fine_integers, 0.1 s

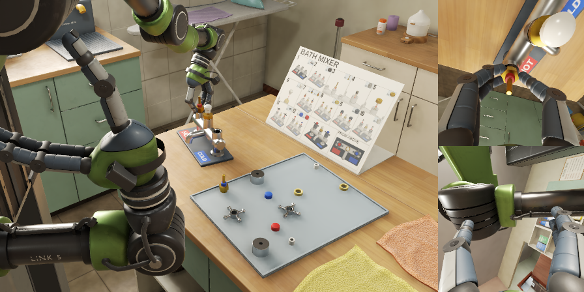R 76 -219 1464, -72 3 69, -69 2 -72, 126, tips 0 -75 146, 12 74 147, -12 74 147. L 307 707 973, 2 1 -100, -73 -69 -2, 22, tips 0 21 146, 12 -17 147, -12 -18 146. Base. Camera 220 -660 1666, 10 84 -53, 99 -11 0
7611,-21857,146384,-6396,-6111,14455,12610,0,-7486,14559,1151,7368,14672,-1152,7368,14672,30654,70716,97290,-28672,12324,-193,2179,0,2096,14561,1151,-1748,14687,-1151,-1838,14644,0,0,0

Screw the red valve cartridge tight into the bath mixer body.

7613,-21863,146378,-6381,-6112,14451,12610,0,-7483,14560,1151,7361,14675,-1152,7361,14675,30635,70730,97177,-25113,18420,-350,445,0,396,13861,1152,-848,14286,-1152,-938,14244,-15,13,-1
